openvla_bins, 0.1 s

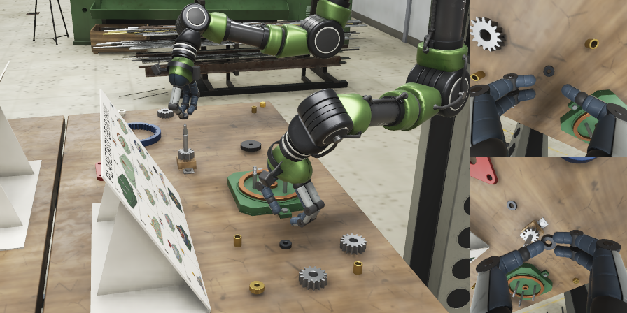R -130 -102 1481, 0 91 40, 33 -38 87, 12, tips 0 -15 128, 12 14 130, -12 15 130. L 99 119 1115, 0 91 41, -73 -28 63, 36, tips 0 27 130, 12 -26 130, -12 -26 130. Base. Camera 622, 0 -91 -41

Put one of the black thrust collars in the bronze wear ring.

141 137 114 128 124 126 0 128 128 128 128 128 128 128 128 128 128 128 128 128 128 128 73 128 128 128 128 128 128 128 128 128 128 128 128
